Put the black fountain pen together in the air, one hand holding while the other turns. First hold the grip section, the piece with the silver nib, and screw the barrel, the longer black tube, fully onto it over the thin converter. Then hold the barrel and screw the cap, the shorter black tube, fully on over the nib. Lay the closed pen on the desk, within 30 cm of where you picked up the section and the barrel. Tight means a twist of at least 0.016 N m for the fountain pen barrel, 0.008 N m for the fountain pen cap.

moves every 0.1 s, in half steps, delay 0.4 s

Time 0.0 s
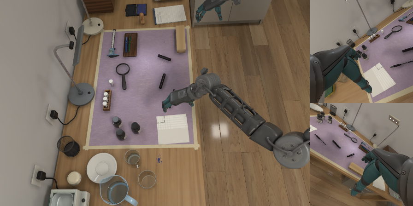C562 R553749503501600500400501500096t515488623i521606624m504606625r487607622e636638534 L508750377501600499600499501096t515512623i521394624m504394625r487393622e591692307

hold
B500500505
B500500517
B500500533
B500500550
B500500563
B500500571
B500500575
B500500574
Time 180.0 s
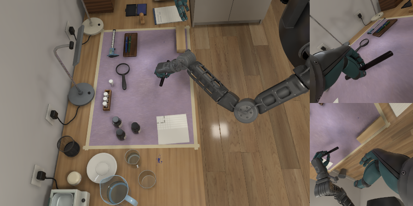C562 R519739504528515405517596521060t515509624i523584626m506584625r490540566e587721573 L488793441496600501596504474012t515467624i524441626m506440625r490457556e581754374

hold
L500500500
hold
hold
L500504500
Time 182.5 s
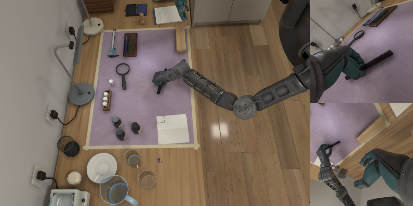C562 R519739504528515405517596521060t515509624i523584626m506584625r490540566e587721573 L486807441497600501596504474013t515468624i524440626m506440625r490457556e582757377

Lt500508501i500496500r500503507
L502500500t500509500i500497500m500497500r500501505
L502494500t500511500i500495500m500495500r500500504
L502486500t500508500i500497500m500497500
L500472498t500509500i500490500m500490500r500500502
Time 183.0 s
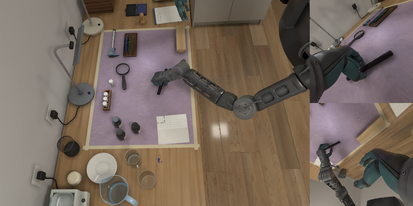C562 R519739504528515405517596521060t515509624i523584626m506584625r490540566e587721573 L486807441496600501596504474030t515476624i524430625m506431625r490459560e582757377

L501458496t500503500
L508436486m500493500
L514414479t500499500
L524402467
L529404460
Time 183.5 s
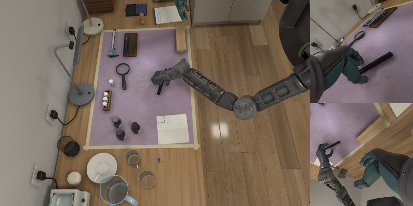C562 R519739504528515405517596521060t515509624i523584626m506584625r490540566e587721573 L486803441497600501596504474051t515489624i524423626m506422625r490459566e582756375

L529426462
L521450471
L513476485
L505490495
hold
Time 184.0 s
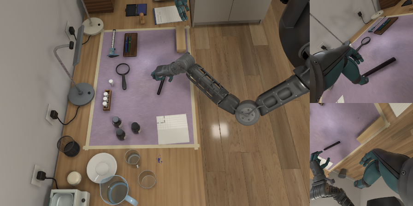C562 R519739504528515405517596521060t515509624i523584626m506584625r490540566e587721573 L492782434496600501596504474055t515488624i524418625m506418625r490460566e582752365

hold
L498500500
hold
hold
hold
hold
